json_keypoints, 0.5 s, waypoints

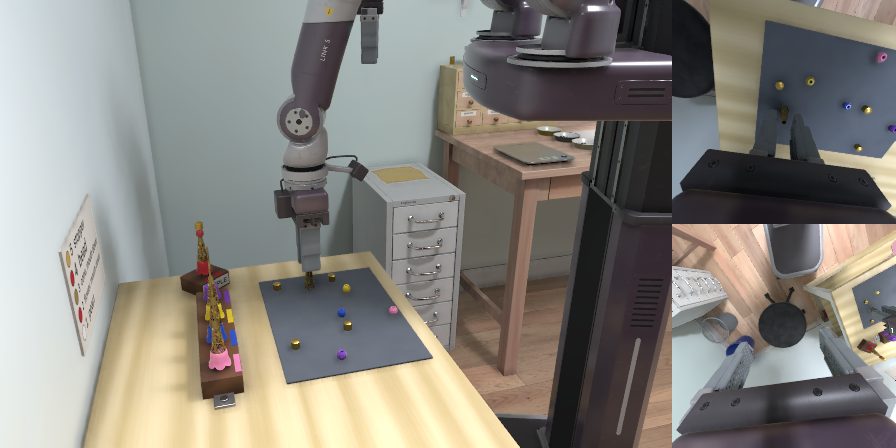R 321 -139 330, 0 0 -100, 0 100 0, 94. L 405 197 54, -1 0 -100, -33 94 0, 22. Base. Camera 285 980 431, 9 -92 -37, -100 -9 -2
{"right": {"points": [321.4, -138.5, 450.5, 321.3, -195.5, 330.5, 321.3, -81.5, 330.5]}, "left": {"points": [405.6, 197.5, 173.8, 397.9, 216.9, 53.8, 411.9, 177.6, 53.8]}, "base": [0.0, 0.0, 0.000]}

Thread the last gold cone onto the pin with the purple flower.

{"right": {"points": [321.8, -138.6, 450.4, 321.5, -195.5, 330.4, 321.5, -81.5, 330.4]}, "left": {"points": [406.0, 197.7, 151.9, 398.5, 217.2, 31.9, 412.5, 177.9, 31.9]}, "base": [-0.2, 0.0, 0.000]}
